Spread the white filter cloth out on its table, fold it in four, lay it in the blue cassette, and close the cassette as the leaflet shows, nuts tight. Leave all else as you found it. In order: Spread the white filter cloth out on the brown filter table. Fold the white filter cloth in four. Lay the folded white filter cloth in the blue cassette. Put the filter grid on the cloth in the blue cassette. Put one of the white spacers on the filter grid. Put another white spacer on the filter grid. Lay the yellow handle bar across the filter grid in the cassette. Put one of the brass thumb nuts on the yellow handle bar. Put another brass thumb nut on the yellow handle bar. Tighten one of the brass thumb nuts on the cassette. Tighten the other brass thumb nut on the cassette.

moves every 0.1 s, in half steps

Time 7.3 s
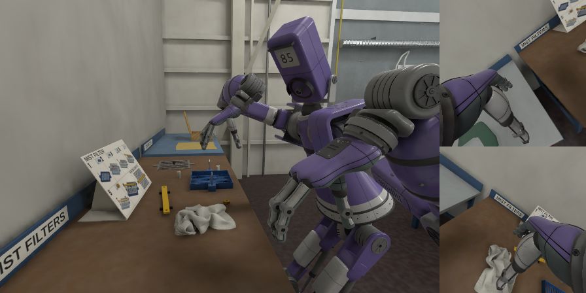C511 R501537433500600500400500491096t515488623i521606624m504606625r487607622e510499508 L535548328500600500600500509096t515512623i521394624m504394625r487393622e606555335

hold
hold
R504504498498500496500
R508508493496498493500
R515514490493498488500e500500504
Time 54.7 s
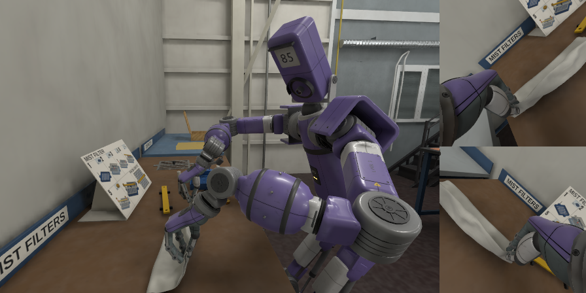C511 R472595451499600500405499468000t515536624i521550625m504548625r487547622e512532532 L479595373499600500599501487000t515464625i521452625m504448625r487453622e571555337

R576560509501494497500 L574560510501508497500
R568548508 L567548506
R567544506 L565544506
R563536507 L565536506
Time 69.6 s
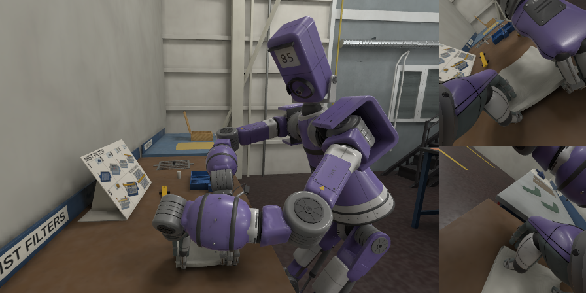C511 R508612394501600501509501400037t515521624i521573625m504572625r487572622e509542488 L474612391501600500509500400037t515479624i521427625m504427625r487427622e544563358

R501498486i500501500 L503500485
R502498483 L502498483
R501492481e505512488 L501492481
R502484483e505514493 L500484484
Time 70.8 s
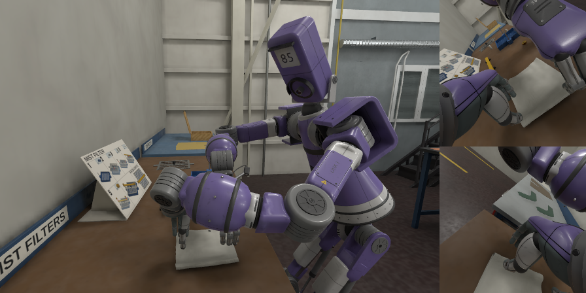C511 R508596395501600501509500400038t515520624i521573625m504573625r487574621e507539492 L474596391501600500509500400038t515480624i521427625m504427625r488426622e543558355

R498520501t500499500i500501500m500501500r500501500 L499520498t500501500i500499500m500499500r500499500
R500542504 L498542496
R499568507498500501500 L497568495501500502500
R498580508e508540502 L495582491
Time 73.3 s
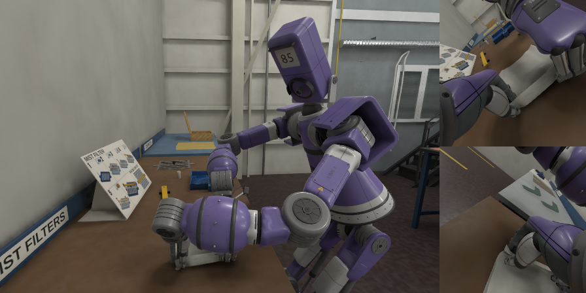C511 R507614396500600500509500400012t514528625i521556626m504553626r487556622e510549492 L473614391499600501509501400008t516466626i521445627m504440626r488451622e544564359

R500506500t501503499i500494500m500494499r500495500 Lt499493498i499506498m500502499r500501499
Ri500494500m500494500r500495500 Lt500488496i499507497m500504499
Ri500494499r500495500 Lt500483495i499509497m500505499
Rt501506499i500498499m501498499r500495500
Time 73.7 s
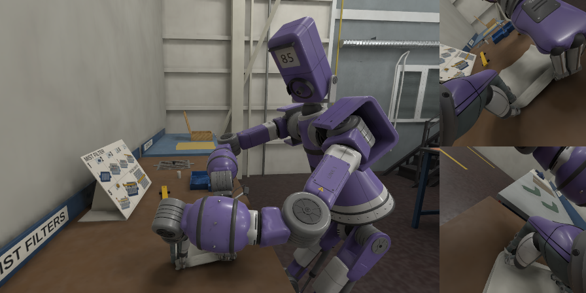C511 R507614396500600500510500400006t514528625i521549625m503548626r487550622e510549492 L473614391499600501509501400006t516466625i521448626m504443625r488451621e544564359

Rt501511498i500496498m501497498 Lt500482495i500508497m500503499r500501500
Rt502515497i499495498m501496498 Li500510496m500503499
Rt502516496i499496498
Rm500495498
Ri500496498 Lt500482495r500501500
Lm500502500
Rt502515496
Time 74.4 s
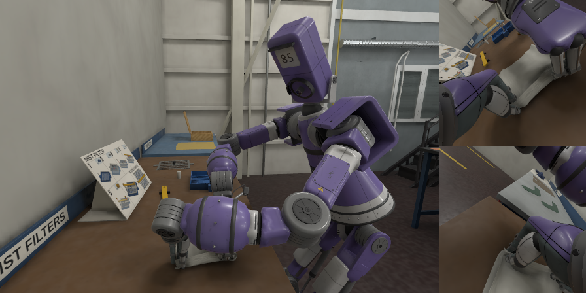C511 R507614396500600500510500400000t514532624i521546624m504548626r487548622e510549492 L473614391499600501509501400004t516466626i522448626m504445625r488453621e544564359

Ri500495498 Lt500481494i498510496
Lm500503499
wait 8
R500484500 L501486497
R500462500 L501464497
R500446500 L499448498e499476485
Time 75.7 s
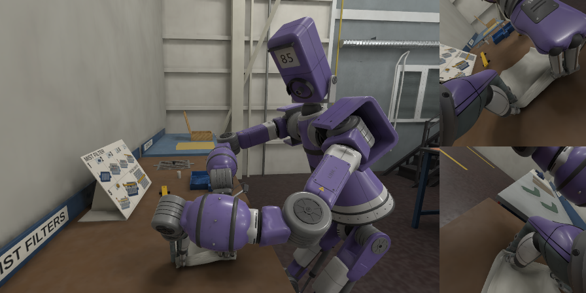C511 R507610396500600500510500400000t514532624i521546624m504548626r487548622e509547492 L473611390500600500509500400002t515465626i521449626m504446625r488453621e544563358

R501448502 L500446500
R503466501t502515496 L500466500
hold
hold
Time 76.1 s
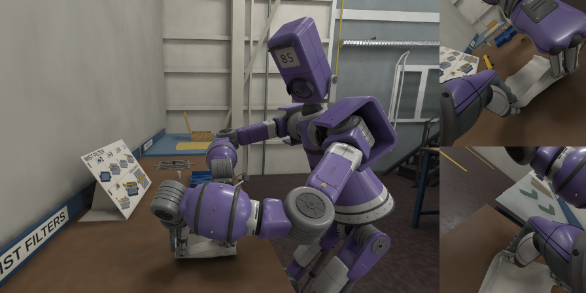C511 R507603397500600500509500400000t514532625i521547624m504548626r487548622e508543493 L473603390500600500509500400002t515465626i521449626m504446625r488453621e544560356

hold
hold
R500480509 L498480508
R499458519 L497458520
R495430532e490454535 L495428532
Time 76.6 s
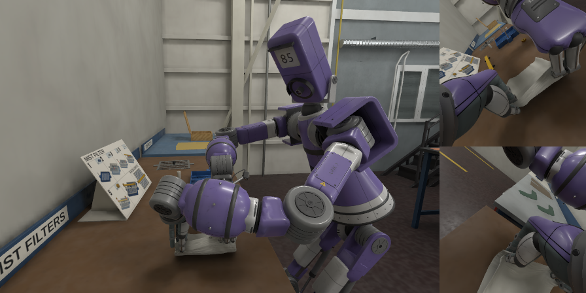C511 R507599398500600500509500400000t514532625i521547624m504548626r487548622e507541495 L473599392500600501509501400002t515465626i521449626m504446625r488453621e543559356

R495416541e489444542 L497414540
R496402546 L496402546
R498400547 L496400548
R500402546 L499400548
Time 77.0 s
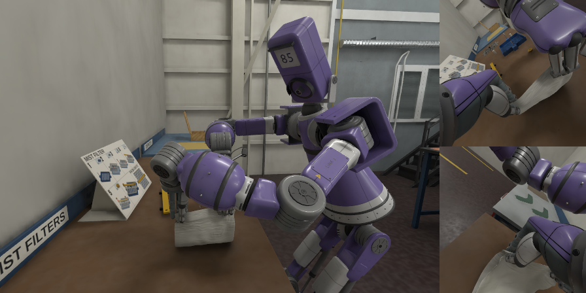C511 R506580407500600499509499400000t514532625i521547624m504548626r487548622e506530505 L472581401499600500509500400002t515465626i521449626m504446625r488453621e538553357

R503404546 L504404548500500500500
R508406548502500504500e506440549 L510404552499500503500
R514406550500500509500 L514404554499500507500
R521408550500500512500 L519406556500500512500
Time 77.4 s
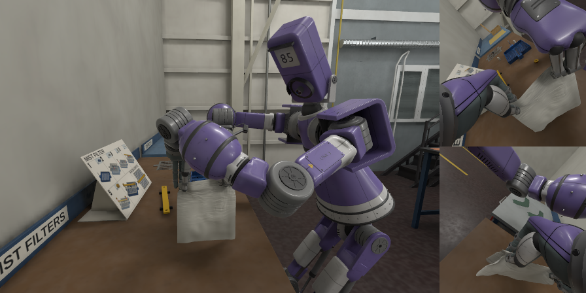C511 R508561417497600499509500400000t514533625i521547624m504548626r487547622e507519514 L473561411497600500509500400002t515465626i521449626m504446625r488453621e533546360

R523410551500500512500 L525410557500500512500
R527410549500500512500 L527410558500500512500e482460510
R527412549500500512500 L529412557500500512500
R527412549500500512500e525446541 L529412557501500513500
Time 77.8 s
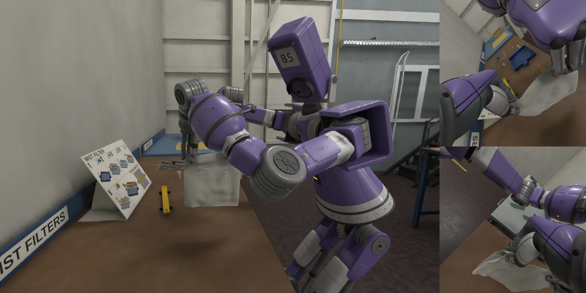C511 R512545426489599498509500400000t515533625i522547624m504548626r487547622e511509524 L478545421489599499510500400002t515465626i521449626m504446625r488453621e529538363

R525416546500500512500e527450537 L528416555500500512500e489472513
R518446529 L518444536499500507500
R508484511
hold
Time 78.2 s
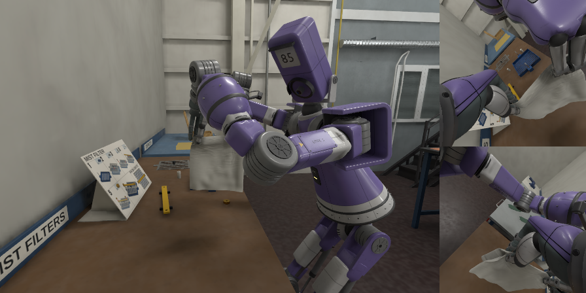C511 R517531433483598498509499400000t515533625i522547624m504548626r487547622e514502529 L482531430483598498510500400002t515465626i521449626m504446625r487453621e526532366

hold
hold
hold
hold
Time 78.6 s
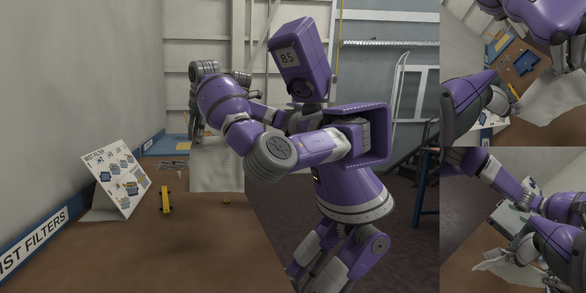C511 R516531433483599498509500400000t515533625i522547624m504548626r487547622e514502529 L482531430483599499510500400002t515465626i521449626m504446625r487453621e526532366

B500499500
B500496500
B500493500
R499500503 B500491500
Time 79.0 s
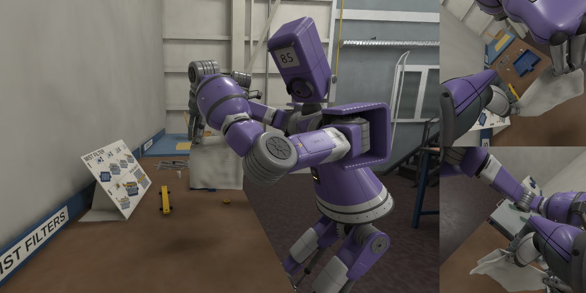C511 R516531434483599498509500400000t515533625i522547624m504548626r487547622e514502531 L482531431483599499510500400002t515465626i521449626m504446625r487453621e526532367

B500488500
B500485500
B500482500
B501481500
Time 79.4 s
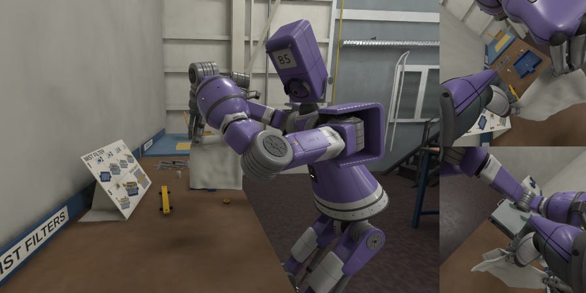C511 R515531440483599498509500400000t515533625i522547624m504548626r487547622e513502536 L481531437483599499510500400002t515465626i521449626m504446625r487453621e525532373

L501500502 B501478500
B500476500
B500473500
B500472500
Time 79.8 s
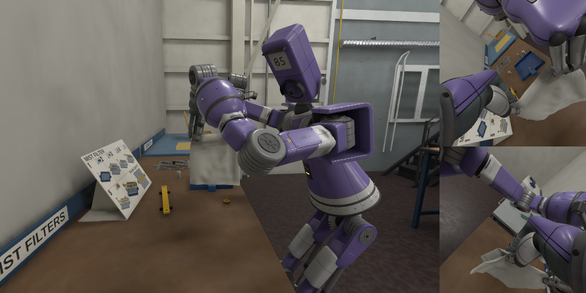C511 R514531450483599498509500400000t515533625i522547624m504548626r487547622e512502546 L480531446483599499510500400002t515465626i521449626m504446625r487453621e524532383

B501469500
B501467500
B501465500
B500464500
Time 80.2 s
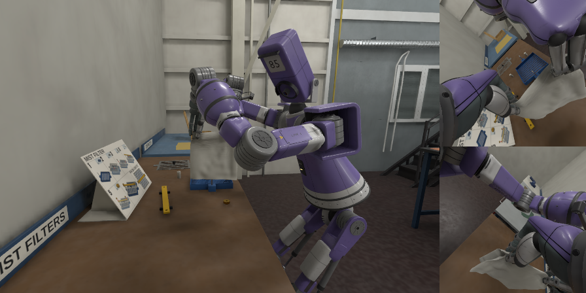C511 R513531463483599498509500400000t515533625i522547624m504548626r487547622e511502559 L479531460483599499510500400002t515465626i521449626m504446625r487453621e523532396

B500463500
B500462500
B501461500
B501460500
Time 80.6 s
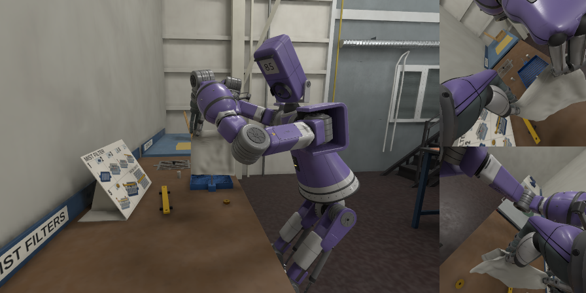C511 R512531476483599498509500400000t515533625i522547624m504548626r487547622e509502575 L478531473483599499510500400002t515465626i521449626m504446625r487453621e521532411

B501458500
B500457500
B500458500
B500457500
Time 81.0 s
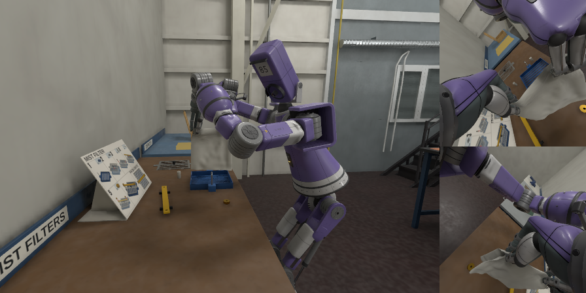C511 R510531496483599498509500400000t515533625i522547624m504548626r487547622e508502592 L475531493483599499510500400002t515465626i521449626m504446625r487453621e520532429

B501458500
B501458500
B501458500
B500458500
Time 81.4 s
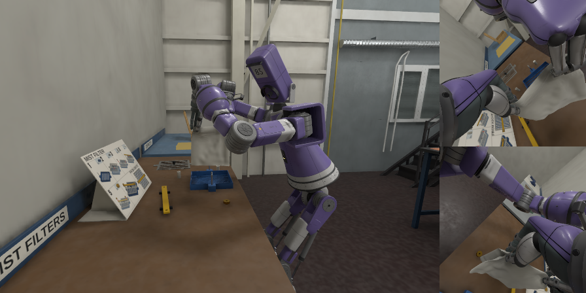C511 R508531513483599498509500400000t515533625i522547624m504548626r487547622e506502609 L473531510483599499510500400002t515465626i521449626m504446625r488453621e518532446

B500460500
B500459500
B501461500
B501462500
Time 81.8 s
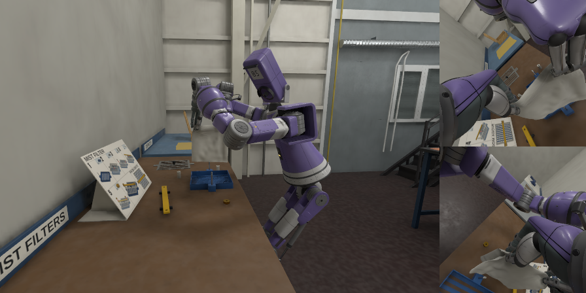C511 R506531530483599498509500400000t515533625i522547624m504548626r487547622e504502626 L472531526483599499510500400002t515465626i521449626m504446625r487453621e516532463

B501464500
B500465500
B500467500
B500469500
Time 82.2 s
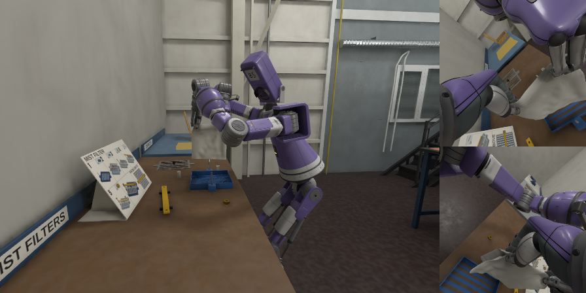C511 R504531544483599498509500400000t515533625i522547624m504548626r487547622e502502640 L470531541483599498510500400002t515465626i521449626m504446625r487453621e514532477

B501470500
B501472500
B501474500
B500477500
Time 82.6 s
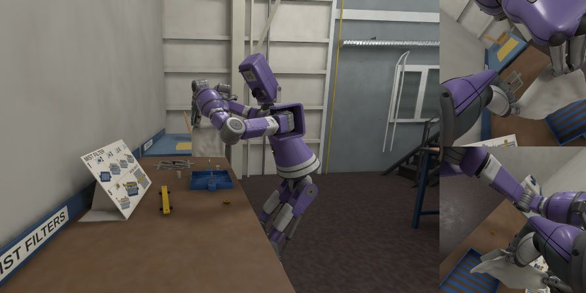C511 R503531556483599498509500400000t515533625i522547624m504548626r487547622e501502651 L469531552483599498510500400002t515465626i521449626m504446625r487453621e513532488

B500480500
B500483500
B500485500
B500487500
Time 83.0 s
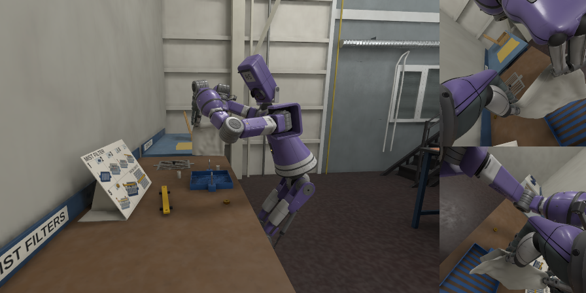C511 R502531562483599498509500400000t515533625i522547624m504548626r487547622e500502659 L468531559483599498510500400002t515465626i521449626m504446625r487453621e512532496

B500489500
B500492500
B500495500
hold
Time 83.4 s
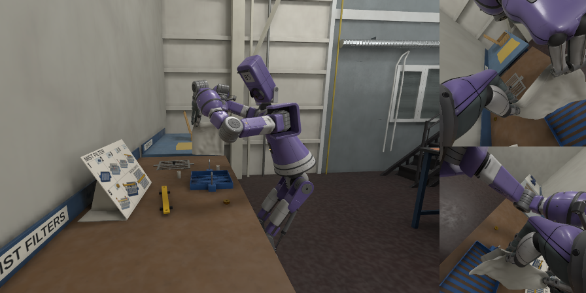C511 R502531566483599498509500400000t515533625i522547624m504548626r487547622e500502662 L468531563483599498510500400002t515465626i521449626m504446625r488453621e512532499

hold
hold
hold
hold
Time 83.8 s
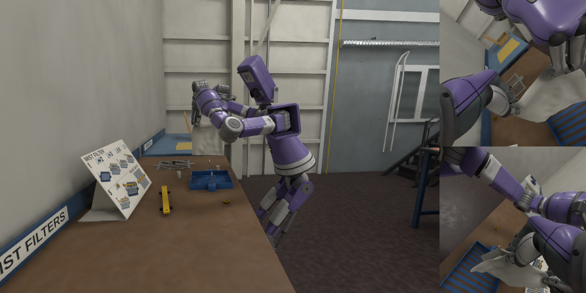C511 R502531566483599498509500400000t515533625i522547624m504548626r487547622e500502662 L468531563483599499510500400002t515465626i521449626m504446625r487453621e512532499

R499502503 L499502503
R500516512501500497500 L500516512501500497500
R498534526501500493500 L498534526501500493500
R496554543501500490500 L496556543501500490500
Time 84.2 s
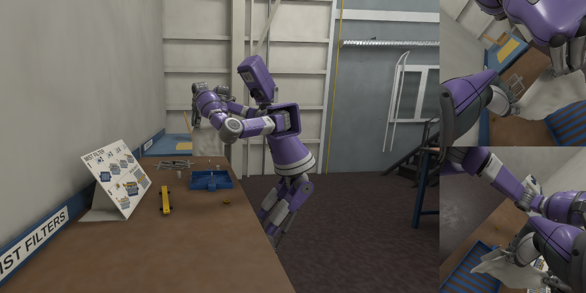C511 R502533568484599498509500400000t515533625i522547624m504548626r487547622e500505665 L468533564484599499510500400002t515465626i521449626m504446625r487453621e512534500

R494570556500500488500 L492570557500500488500
R493578563501500486500 L493578561501500486500
R494578560501500486500e525554557 L494576560501500486500
R496582555503500485500e526548552 L496580555502500487500
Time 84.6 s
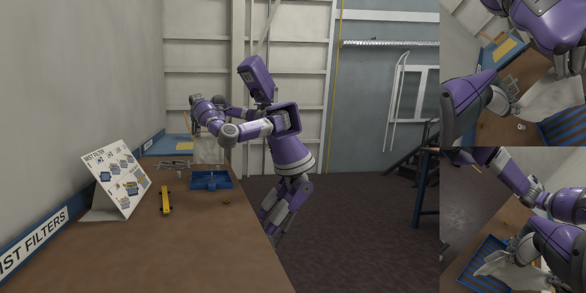C511 R501550580494600499509500400000t515533625i522547624m504548626r487547622e504516677 L467550577495600499510500400002t515465626i521449626m504446625r487453621e509541507

R497582545502500487500 L496582546501500490500
R498578529 L496580525501500493500
R498574508 L498574508
R500570488 L502570487
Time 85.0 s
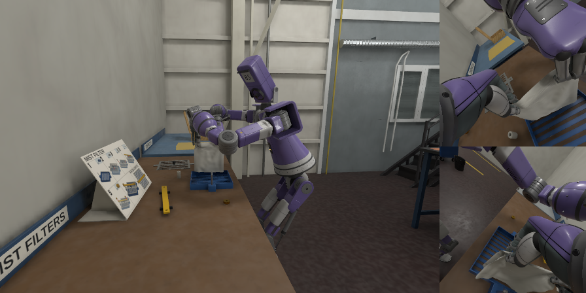C511 R501565587500600500509500400000t515533625i522547624m504548626r487547622e507525683 L466565584500600500510500400002t515465626i521449626m504446625r487453621e510550511

R503572473 L503572473
R504566461 L504568461
R504566454e475528459 L504568454
R504564450500500500500e475528454 L504564450
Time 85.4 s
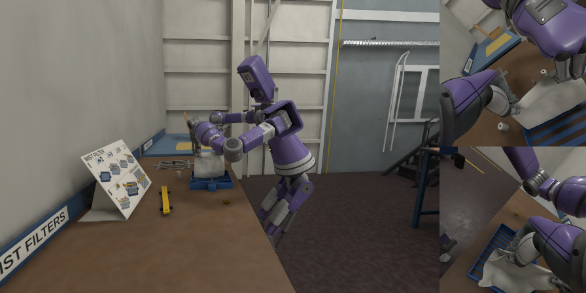C511 R501580580500600500509500400000t515533625i522547624m504548626r487547622e504532677 L467580577500600500510500400002t515465626i521449626m504446625r488453621e516558505

R506564449e478532455 L504562450
R506564449e479536450 L505562447
R506562449 L505562447
R506558449 L505558447
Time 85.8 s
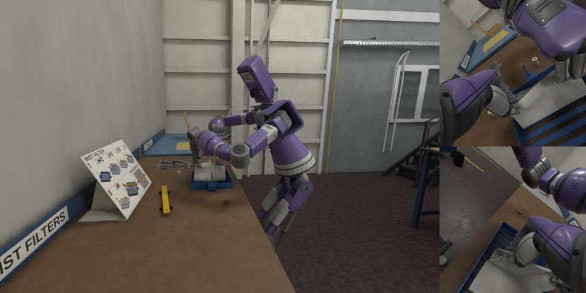C511 R503593569500600500510500400000t515533625i522547624m504548626r487547622e499539667 L468593566500600500510500400002t515465626i521449626m504446625r488453621e524563498

R504550450 L504552450
R505544451 L504546452
R506542453 L504542452
R504538454 L504536454e524500478
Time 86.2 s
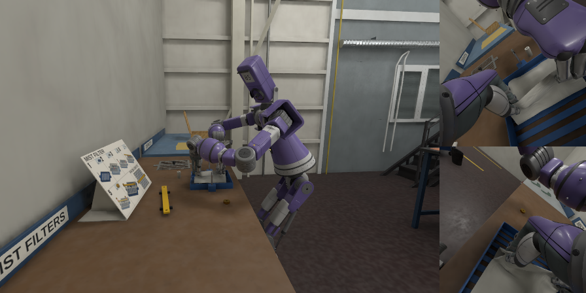C511 R503602560500600500510500400000t515533625i522547624m504548626r487547622e497546657 L469602557500600500510500400002t515465626i521449626m504446625r488453621e530566494

R504536452 L506536453
R504534452 L505536451
R505532456 L505534456
R502520471 L502520471
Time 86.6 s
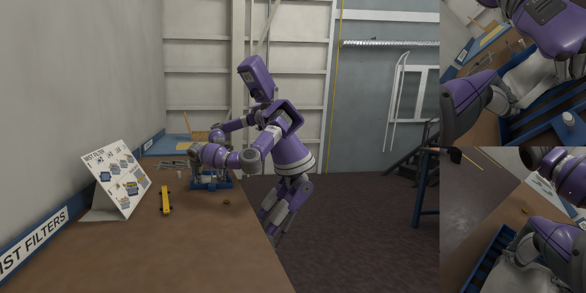C511 R504610549500600500510500400000t515533625i522547624m504548626r487547622e497551647 L470610546500600500510500400002t515465626i521449626m504446625r488453621e535566490

R501508490
hold
L500500500
hold
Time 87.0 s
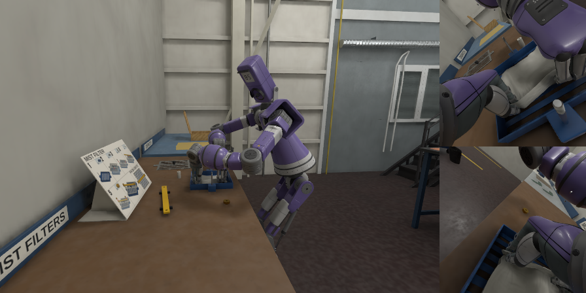C511 R505611548500600500509500400000t515533625i522547625m504548626r487547622e497552645 L470611545500600500510500400002t515465626i521449626m504446625r488453621e535566489

Rt501511497i499498499m500500498r500503500 Lt501486496i499505498m500499500r500497501
Rt501503499i500509502m500509500r500508500 Lt500497498i500495500m500493500r500491501
Rt501496500i500512501m500512499r499516500 L498500501t500506498i500488500m500489500r500487500
Rt501494500i500519501m501515500r500512500 Lt500508499i500484501m500490501r500484501
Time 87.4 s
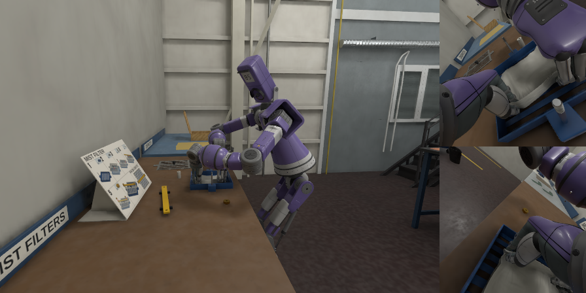C511 R505611548500600500509500400005t515534624i521553626m504555625r487555622e497552645 L470611545500600500510500400007t515465625i521445627m504440625r487444622e535566489

Rt500493500i500514498m500512500r501510500 Lt500509500i500485498m500494501r500489500
Ri500509499m500507500r501506500 Lt500505500i500493498
Rt500499500 Lt500501500i500499499
hold
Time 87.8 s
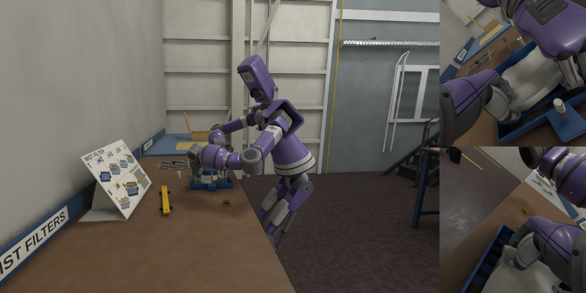C511 R505611548500600500509500400025t515527624i521567625m504567625r488566622e497552645 L470611545500600500510500400024t515473624i521433625m504434626r487434622e535566489

hold
R500498500
L500498500
R500498500
R500492500 L500490500
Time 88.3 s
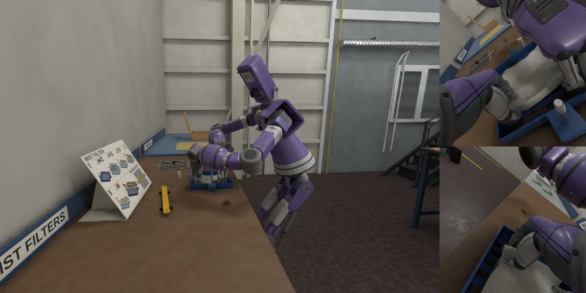C511 R505611548500600500509500400024t515527624i521567625m504567625r488567622e497552645 L470611545500600500510500400024t515473624i521433625m504434626r487434622e535566489

R499480503 L501480502
R499462503 L501462502
R500450504e489466506 L499450503
R502442504 L497442504
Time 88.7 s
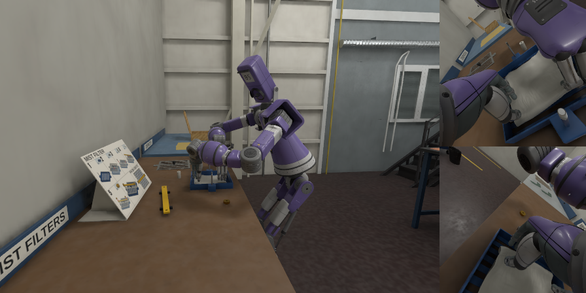C511 R505604549500600500509500400024t515527624i521567625m504567625r488567622e496548646 L470604545500600500510500400024t515473624i521433625m504434626r487434622e534564488

R502440504 L496440505
R506430506 L494430506
R509416509 L489416506
R512408509 L486406508
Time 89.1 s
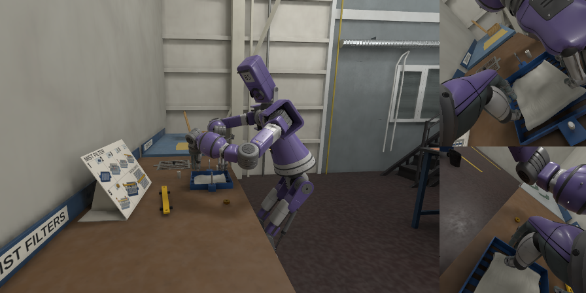C511 R506589550500600500509500400024t515527624i521567625m504567625r488567622e494540648 L469589546500600500510500400024t515473624i521433625m504434626r487434622e530559488

R515410510e493442504 L483410507
R513436507 L487436505
R505470502 L495470503
L500496500
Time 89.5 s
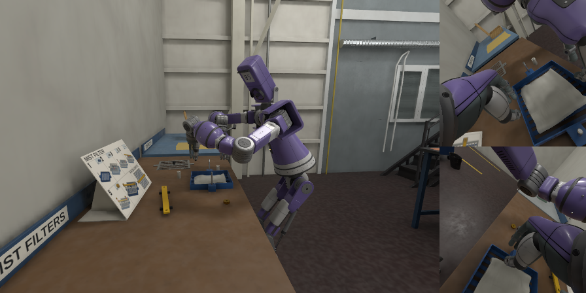C511 R508576551500600500509500400024t515527624i521567625m504567625r488567622e493532649 L467576548500600500510500400024t515473624i521433625m504434626r487434622e525554490

hold
hold
Rt500497501i500504502m500501501
Rt499487502i501515503m500510502r500494497
